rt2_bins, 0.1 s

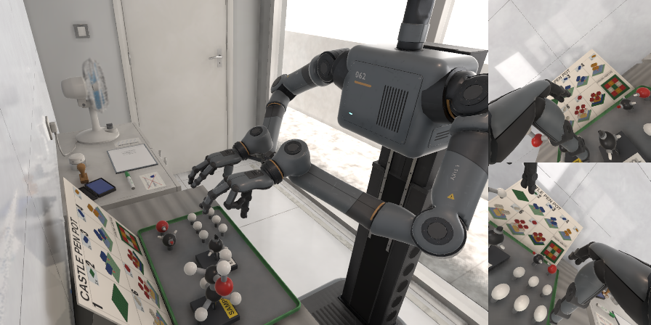R 506 -257 941, 46 -5 -89, 89 -3 46, 96, tips 17 -13 122, 29 106 123, 6 107 125, -13 40 67. L 553 -47 1000, 47 -3 -88, -88 5 -47, 96, tips 17 13 122, 29 -106 123, 6 -107 125, -13 -40 67. Base. Camera 838 536 1481, -44 -76 -47, -87 49 2

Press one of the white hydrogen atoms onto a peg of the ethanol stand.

0 127 128 126 125 129 125 0 128 131 129 128 125 128 128 125 128 128 128 128 129 128 127 128 130 133 0 128 125 129 128 131 128 128 131 128 128 128 128 128 128 128
